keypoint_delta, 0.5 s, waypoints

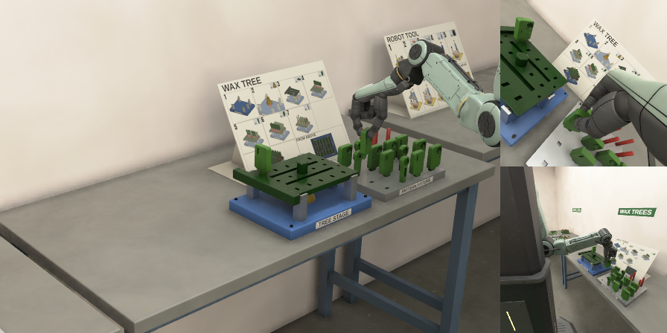R 323 711 1996, -5 100 4, -83 -6 55, 0, tips 19 43 148, 21 72 150, 8 53 78, -14 49 70. Base. Camera 863, 1 38 93, 100 -2 0

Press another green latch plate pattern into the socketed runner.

R442474477503501499489501488t501510498i501491497m500501498r500503497 B500500500
